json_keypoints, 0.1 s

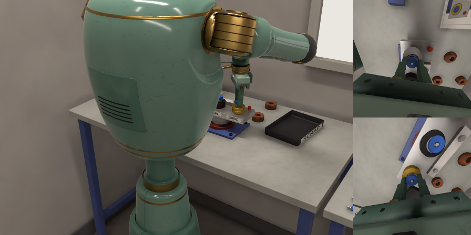R 424 -53 146, 0 0 -100, 73 69 0, 26. L 423 123 146, 0 0 -100, 98 -19 0, 26. Base. Camera -816 -721 798, 70 55 -46, 61 -79 -3
{"right": {"points": [423.5, -52.9, 265.9, 406.9, -69.3, 145.9, 440.7, -37.4, 145.9]}, "left": {"points": [423.7, 123.3, 266.3, 446.1, 118.7, 146.3, 400.7, 127.3, 146.4]}, "base": [0.0, 0.0, 0.000]}

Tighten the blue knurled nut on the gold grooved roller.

{"right": {"points": [423.2, -52.9, 265.5, 416.1, -60.0, 145.5, 430.8, -46.5, 145.5]}, "left": {"points": [423.4, 123.5, 267.0, 432.9, 121.3, 147.0, 413.2, 125.1, 147.0]}}
